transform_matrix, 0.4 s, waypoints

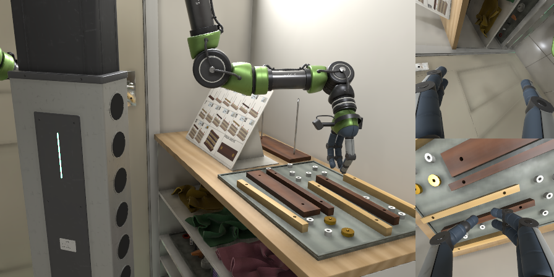R 142 -645 113, 0 0 -100, 91 42 0, 22, tips 0 -20 146, 12 19 146, -12 19 146. L 236 193 66, 76 -13 -64, -63 11 -77, 126, tips 0 75 145, 12 -74 147, -12 -74 147. Base. Camera -929 -583 475, 92 27 -28, 29 -96 2
right matrix: -0.418 0.909 0.002 0.142 0.909 0.418 -0.001 -0.645 -0.001 0.002 -1.000 0.113; gripper: 0.022; thumb: 0.000 -0.020 0.146; index: 0.012 0.019 0.146; middle: -0.012 0.019 0.146
left matrix: -0.172 -0.632 0.755 0.236 -0.985 0.108 -0.134 0.193 0.003 -0.767 -0.642 0.066; gripper: 0.126; thumb: 0.000 0.075 0.145; index: 0.012 -0.074 0.147; middle: -0.012 -0.074 0.147
base: 0.000 0.000 0.000

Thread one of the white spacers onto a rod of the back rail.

right matrix: -0.426 0.905 0.002 0.160 0.905 0.426 0.000 -0.725 -0.001 0.002 -1.000 0.057; thumb: 0.000 -0.021 0.146
left matrix: -0.172 -0.633 0.755 0.236 -0.985 0.109 -0.133 0.192 0.002 -0.767 -0.642 0.066
base: 0.000 0.000 0.001
